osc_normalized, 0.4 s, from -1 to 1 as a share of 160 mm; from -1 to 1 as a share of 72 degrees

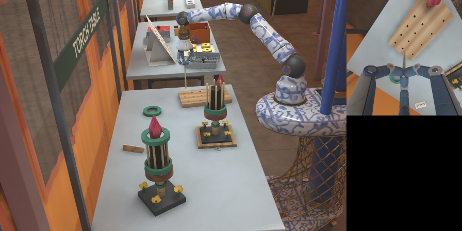R 561 -273 227, 1 -3 -100, -25 97 -3, 3, tips 0 -10 132, 7 4 132, -8 5 132. Base. Camera 618 1648 985, 1 -87 -49, -100 2 -6

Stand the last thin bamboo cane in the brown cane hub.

[-0.122, 0.531, 0.193, -0.002, 0.004, 0.280, 1.00, 0.000, 0.000, 0.000, 0.000, 0.000, 0.000, 0.000, 0.000, 0.000, 0.000, 0.000, 0.000]
